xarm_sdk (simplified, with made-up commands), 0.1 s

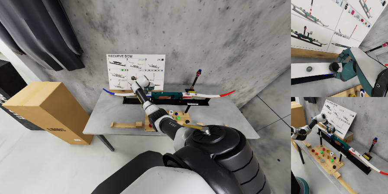R 579 -433 135, 0 0 -100, 41 -91 0, 39, tips 14 19 124, 23 74 125, 6 73 125, -10 40 66, -21 39 59. Base. Head -34 47. Camera 56 -50 756, 56 -38 -73, -57 -82 0
arm.set_servo_cartesian([578.9, -432.9, 135.3, -179.7, 0.0, 24.5])
arm.set_gripper_position(348)
arm.move_thumb(14.1, 19.1, 124.2)
arm.move_index(23.4, 73.6, 125.3)
arm.move_middle(6.4, 73.4, 125.1)
arm.move_ring(-9.7, 39.8, 66.1)
arm.move_little(-21.4, 38.7, 59.3)
base.move(0.0, 0.0, 0.0)
head.move(-34.4, 47.0)

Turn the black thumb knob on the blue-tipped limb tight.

arm.set_servo_cartesian([605.0, -414.6, 135.5, -179.7, 0.0, 25.5])
arm.set_gripper_position(354)
arm.move_thumb(15.1, 19.6, 124.2)
arm.move_index(23.8, 73.3, 124.8)
arm.move_middle(6.3, 74.5, 125.0)
arm.move_ring(-9.8, 39.8, 66.1)
arm.move_little(-21.2, 38.6, 59.3)
base.move(0.1, 0.0, 0.0)
